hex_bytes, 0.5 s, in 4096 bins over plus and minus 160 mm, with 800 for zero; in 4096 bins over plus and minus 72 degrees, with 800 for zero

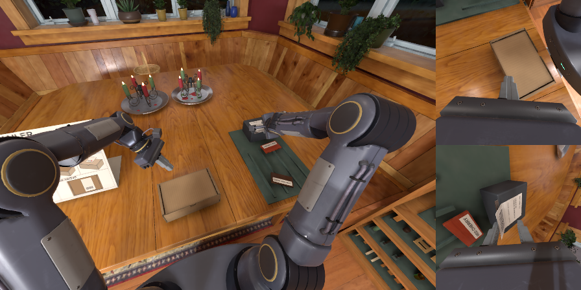R 237 528 632, 5 68 73, -22 -71 67, 39. L -184 504 367, 53 85 -7, -13 0 -99, 0. Base. Head -17 46. Camera 1420, 0 72 69, 100 0 0

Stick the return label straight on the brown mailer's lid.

801783801800800800EAE800800800800800800FFF800800800800800
